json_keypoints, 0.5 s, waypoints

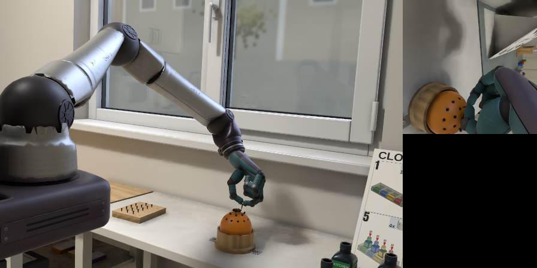R 587 -106 101, -54 -10 -83, 47 -86 -20, 0, tips 17 38 106, 19 53 108, 7 44 68, -10 41 60, -21 41 55. Base. Camera -366 -612 410, 82 56 -12, 56 -82 5
{"arm": {"points": [652.1, -94.1, 200.9, 582.5, -97.5, 102.7, 591.9, -114.7, 98.7], "thumb": [17.5, 38.1, 106.4], "index": [18.9, 52.9, 108.1], "middle": [6.6, 43.9, 67.8], "ring": [-9.9, 41.0, 60.3], "little": [-21.4, 40.6, 54.8]}, "base": [0.0, 0.0, 0.000]}

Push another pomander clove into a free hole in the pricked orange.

{"arm": {"points": [648.5, -97.2, 191.0, 577.2, -96.2, 94.0, 586.2, -113.5, 89.3], "thumb": [17.7, 41.1, 104.9], "index": [19.5, 50.1, 106.7], "middle": [6.5, 43.9, 67.7], "ring": [-10.0, 41.2, 60.1], "little": [-21.0, 40.6, 54.9]}, "base": [0.0, 0.1, 0.000]}
